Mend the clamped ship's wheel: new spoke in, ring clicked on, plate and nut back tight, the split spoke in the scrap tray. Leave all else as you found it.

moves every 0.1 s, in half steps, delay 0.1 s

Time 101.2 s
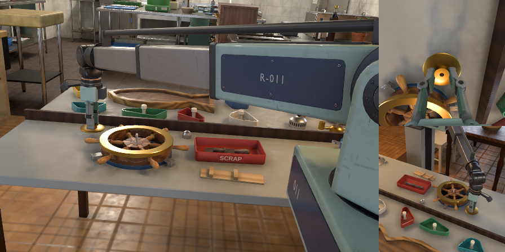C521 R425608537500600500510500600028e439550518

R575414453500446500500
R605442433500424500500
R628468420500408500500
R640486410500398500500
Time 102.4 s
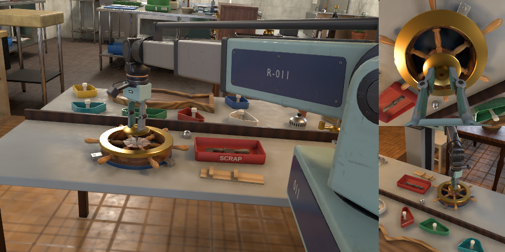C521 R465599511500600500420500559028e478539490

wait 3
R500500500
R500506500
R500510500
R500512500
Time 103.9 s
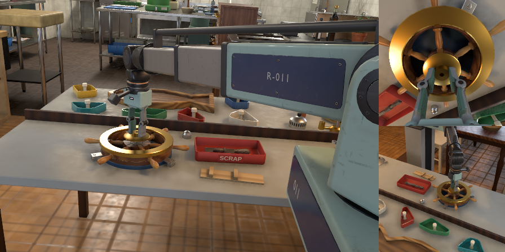C521 R466604511500600500419500559028e479544490

R500512500
R500514500
R500514500
R500514500
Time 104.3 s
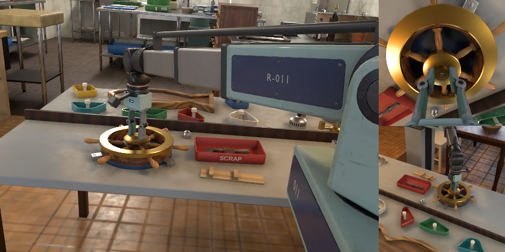C521 R466606511500600500419500559028e479545490

R500512500
hold
R500504500500500500517
hold
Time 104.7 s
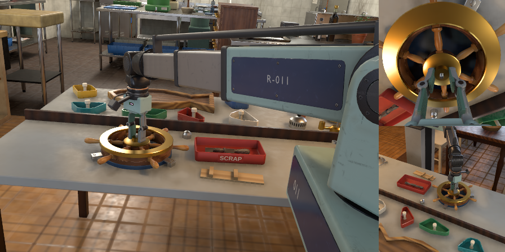C521 R466608511500600500419500559028e478547490

hold
hold
hold
hold
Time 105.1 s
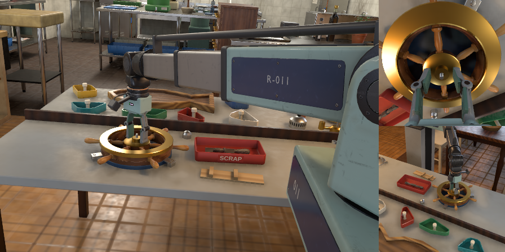C521 R466609511500600500419500559046e478547490

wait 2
R500478500
R503454500
R514434512500496500500
R532430529500490500500
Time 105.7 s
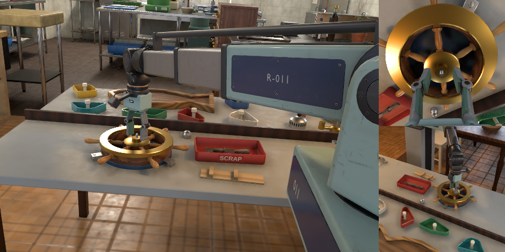C521 R466605511500600500419500559046e478545490

R558442556500482500500
R581460579499476498500
R600476597499470498500
R613488608499466498500
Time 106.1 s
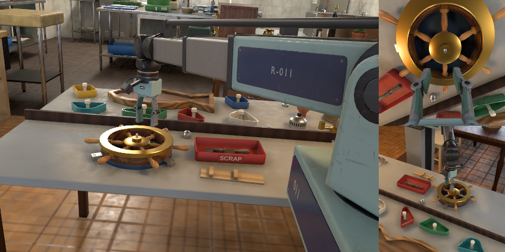C521 R474596519500600500414500551046e484537495

R619496613500464500500
R620500614500464500500
R614506609500464500500
R605512601500468500500
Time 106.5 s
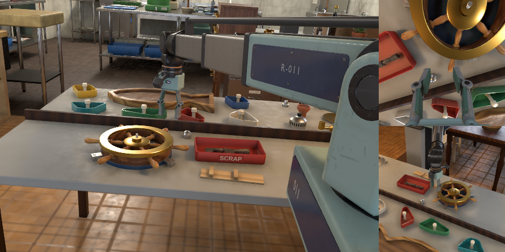C521 R492596536500600500406500534046e499536511

R582520578502474499500
R558526556502482499500
R533522530
hold
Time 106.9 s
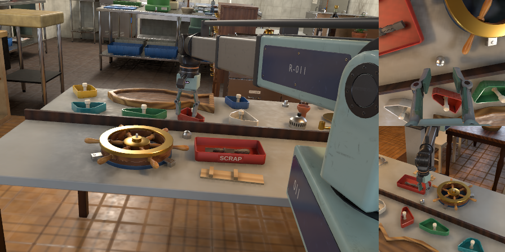C521 R504598548500600500402500521046e511538524

R506506505
hold
hold
hold
R498528501
